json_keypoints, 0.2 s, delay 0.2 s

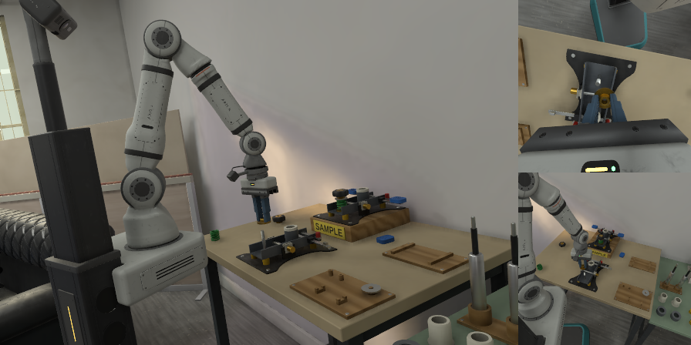R 304 -212 124, 1 0 -100, 13 99 0, 20. Base. Camera -601 -961 417, 77 63 -13, 61 -78 -14
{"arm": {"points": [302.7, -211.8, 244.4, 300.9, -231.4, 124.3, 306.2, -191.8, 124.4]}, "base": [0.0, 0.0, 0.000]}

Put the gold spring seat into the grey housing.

{"arm": {"points": [279.5, -219.9, 237.7, 278.0, -230.1, 117.7, 280.7, -209.8, 117.7]}, "base": [0.2, 0.0, 0.000]}
